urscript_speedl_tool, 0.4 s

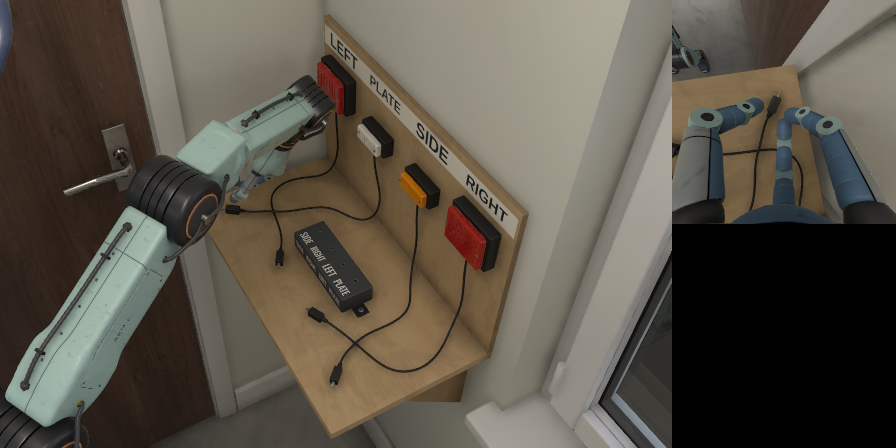R -184 1036 1064, -54 84 9, 17 0 99, 18, tips 0 -34 147, 7 5 147, -7 5 147. Base. Camera 1109, 0 73 68, 100 0 0

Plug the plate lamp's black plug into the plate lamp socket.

speedl(in_tool([-0.013, 0.018, 0.034, 0.04, -0.02, -0.03]), a=5)
rq_move(223)
set_thumb([0.000, 0.000, 0.000])
set_index([0.000, 0.000, 0.000])
set_middle([0.000, 0.000, 0.000])
set_base([0.000, 0.000, 0.000])
